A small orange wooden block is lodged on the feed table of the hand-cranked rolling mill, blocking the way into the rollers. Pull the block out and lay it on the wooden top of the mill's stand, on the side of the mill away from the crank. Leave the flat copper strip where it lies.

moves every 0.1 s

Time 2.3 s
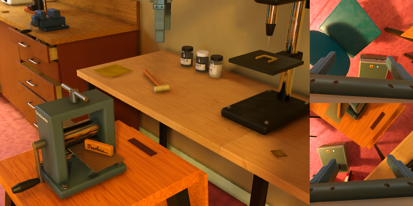C525 R500556462500600500515500599110e585465461 L415611282500600500515500599110e499587268

R501498498 L501499499
E490494
E466479
E438462
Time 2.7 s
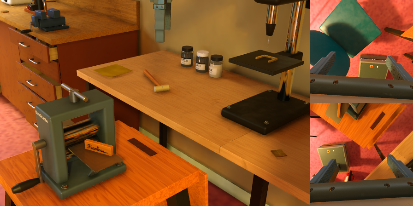C525 R500556462500600500515500599110e585465461 L415611282500600500515500599110e499587268

E422452
E429457
E454472
hold
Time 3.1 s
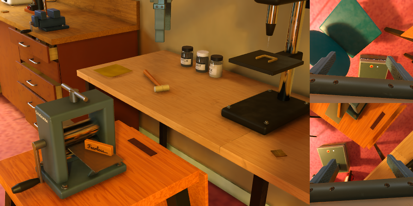C525 R500556462500600500515500599110e585465461 L415611282500600500515500599110e499587269

hold
hold
hold
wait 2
R505506499500501504460
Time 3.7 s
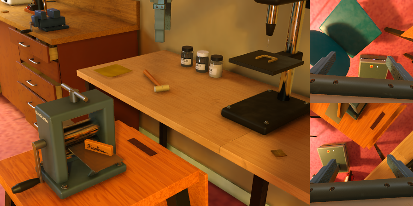C525 R500556462500600500515500599110e585465461 L415611282500600500515500599110e499587269

R508515499500502508460
R510523499499502511460
R509527499499502512460
R505529497499503513477
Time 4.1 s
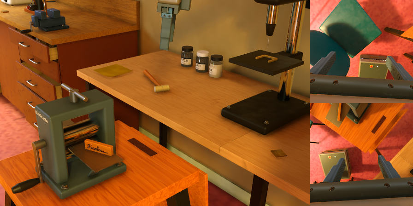C525 R502561462491600500517502599071e596481470 L415611282500600500515500599110e499587269

R501529494499503512500
R497529492500504511500
R494528491500503510500e514582512
R493525491501503509500e508599505 Le498499501
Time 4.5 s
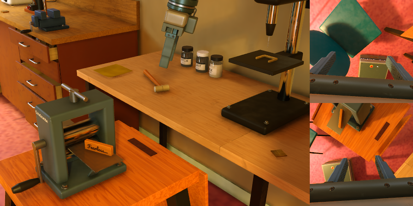C525 R502574460475597500521506598059e604510477 L415611282500600500515500599110e499587268

R493520492501503507500
R493517493501503506500
R492518493502503505500
R487522489502504506500 L501499498
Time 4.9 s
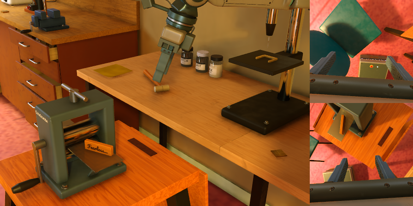C525 R498580458468595502523506597059e604537476 L415611282500600500515500599110e499587268

R481527485502505507500
R476529483502506507500
R473530482503506506500
R470530481503507506500
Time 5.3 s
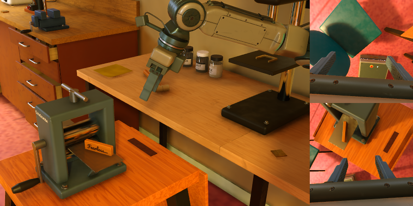C525 R491590454461592506529506596059e596569466 L415611282500600500515500599110e499587268

R469530480504507505500
R468529479504507504500
R468527479504507504500
R468525480504507503500
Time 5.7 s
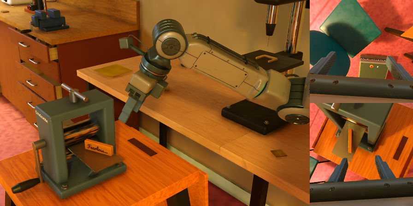C525 R478602447456589514537503593059e582594446 L415611281500600500515500599110e499587268

R471522483504506503500
R476517486504505502500
R482512490503504502500
R491506494
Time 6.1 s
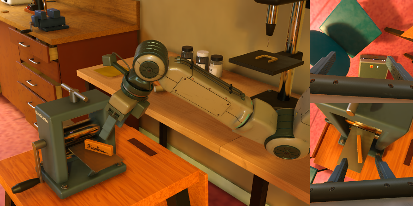C525 R468610442456587521543500590059e572605430 L415611281500600500515500599110e499587268

hold
R501499499
hold
hold
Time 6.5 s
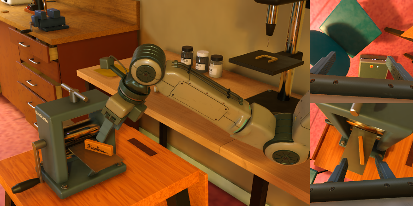C525 R467611441455587522544500590059e571606428 L415611282500600500515500599110e499587268

hold
hold
R501497499
R502497499
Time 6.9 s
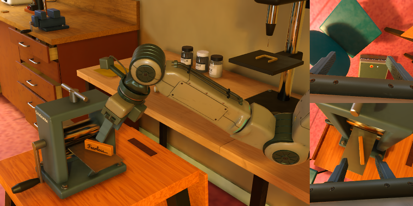C525 R467611441455587522544500590059e571606428 L415611281500600500515500599110e499587268

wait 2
R501498499
hold
R500499499
R496507501
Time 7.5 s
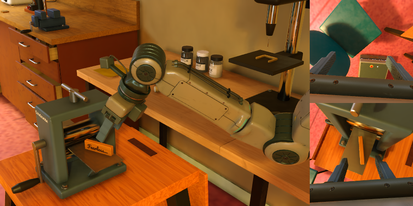C525 R467610441455587522544500590059e571606428 L415611281500600500515500599110e499587268

R491517503500501500500
R487525505
R485527506
R487523505
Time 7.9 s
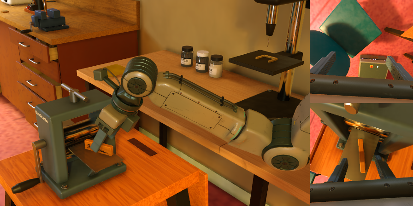C525 R462619443456587522545500589059e570608425 L415611281500600500515500599110e499587268

R491517504
R496509501
R499503500
hold
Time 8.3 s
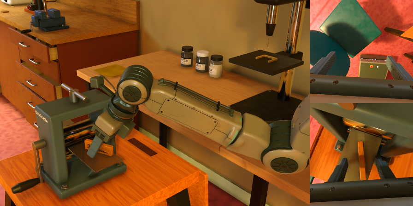C525 R460623444456587522545500589059e569609423 L415611281500600500515500599110e499587268

R501499499500500500460
R501498499500500500460
R501498499500500500460
hold
R501498499500500500460
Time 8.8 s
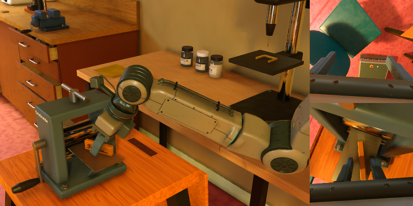C525 R460623444456587522545500589035e569609423 L415611281500600500515500599110e499587268

R501498499500500500475
hold
hold
hold
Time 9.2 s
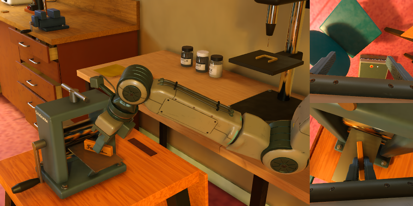C525 R460623444456587522545500589011e569608423 L415611281500600500515500599110e499587268

hold
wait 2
R507495495
R512490492
R517485491
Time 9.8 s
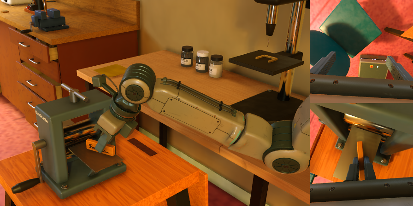C525 R463621443456587522545500589010e570609423 L415611282500600500515500599110e499587268

R518482493
R514487496
hold
hold
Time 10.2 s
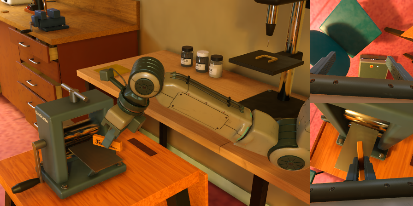C525 R467618441456587522545500589010e573608425 L415611281500600500515500599110e499587268

hold
R510498505501503500500
R521498512501506500500
R534500521500509500500
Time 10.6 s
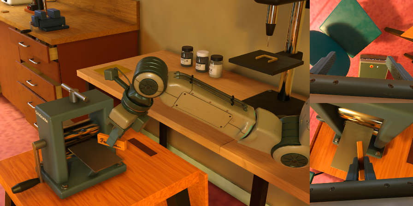C525 R471618444457587525549499587010e576608427 L414611281500600500515500599110e499587268

R541503528500511500500
R546508532500512500500
R546514533500513500500
R544521533500513500500
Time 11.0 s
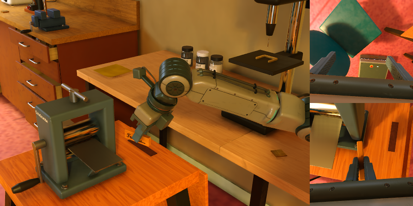C525 R485621453460587530559500580010e593600441 L415611282500600500515500599110e499587268

R541527531500513500500
R536535528500513500500
R530541523500513500500
R522543517500512500500
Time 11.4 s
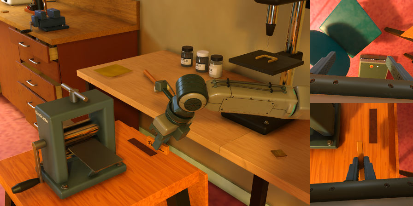C525 R499635464466587536573500568010e607593447 L415611281500600500515500599110e499587268

R515540511500510500500
R508532505
R504524502
R502515500
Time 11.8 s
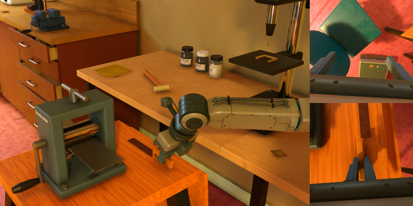C525 R502646467469587538578500563010e610597442 L415611282500600500515500599110e499587268

R502508500
hold
R501500499
hold
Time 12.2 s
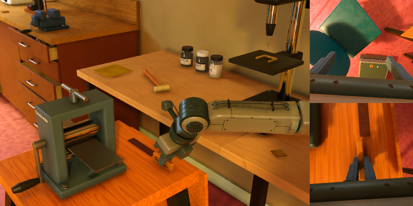C525 R502648467469587538577500563010e610598441 L415611282500600500515500599110e499587268

hold
hold
R501498499501500500539
hold
hold
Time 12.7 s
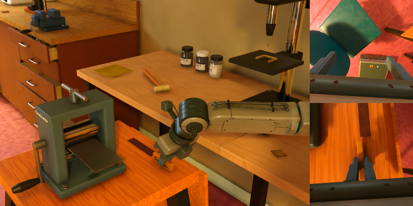C525 R502648467469587539577500563019e610599441 L415611282500600500515500599110e499587268

hold
hold
hold
R501497499
R503488496
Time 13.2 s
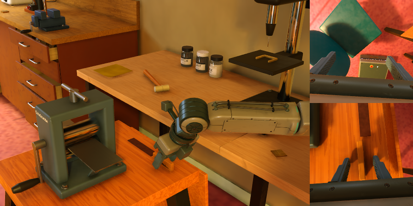C525 R502648467469587539577500563049e610599441 L415611281500600500515500599110e499587268

R506477494
R508463490
R510454489
R511449487
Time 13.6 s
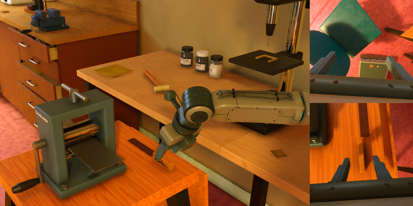C525 R504638464469587539577500563049e612593447 L415611282500600500515500599110e499587268

R511449488
R509455489
R507464492
R505477495
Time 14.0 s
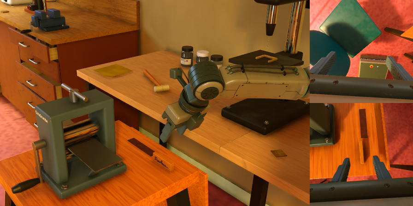C525 R507622460469587539577500563049e613581457 L415611282500600500515500599110e499587268

hold
R502496498
hold
hold
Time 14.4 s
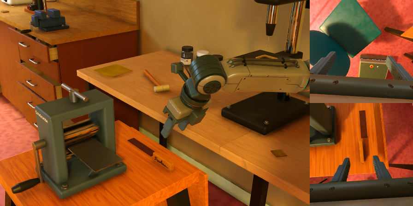C525 R507619460469587539577500563049e613578458 L415611282500600500515500599110e499587268

hold
hold
hold
hold
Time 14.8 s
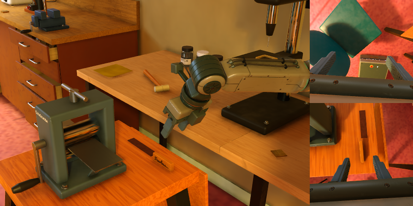C525 R507620460469587539577500563049e613579458 L415611282500600500515500599110e499587268

hold
hold
hold
hold
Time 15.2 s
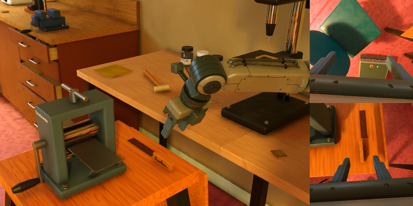C525 R507620460469587539577500563049e613579458 L415611282500600500515500599110e499587268

done
